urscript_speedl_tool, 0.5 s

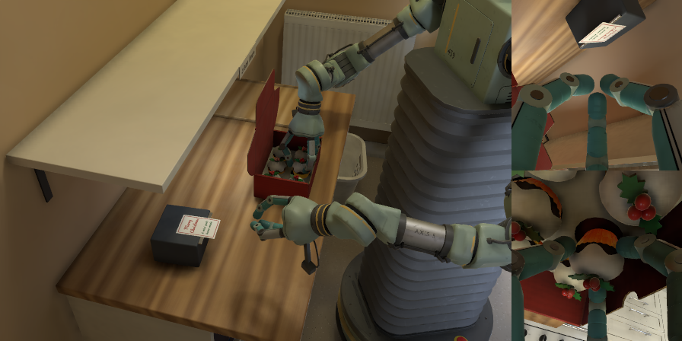R 131 831 1035, -8 96 -28, 96 0 -26, 43, tips 0 -30 146, 25 14 146, -26 16 146. L 13 721 707, -73 50 46, -54 0 -84, 8, tips 0 12 147, 10 -6 147, -10 -5 147. Base. Camera 886, 0 64 77, 100 -1 0

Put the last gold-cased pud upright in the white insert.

speedl(in_tool([0.003, 0.001, 0.011, -0.01, 0.00, 0.00]), a=5) # right
rq_move(205) # right
set_thumb([0.000, 0.000, 0.000]) # right
set_index([0.000, 0.000, 0.000]) # right
set_middle([0.000, 0.000, 0.000]) # right
speedl(in_tool([0.000, 0.001, 0.000, 0.00, 0.00, 0.00]), a=5) # left
rq_move(240) # left
set_thumb([0.000, 0.000, 0.000]) # left
set_index([0.000, 0.000, 0.000]) # left
set_middle([0.000, 0.000, 0.000]) # left
set_base([0.000, 0.000, 0.000])
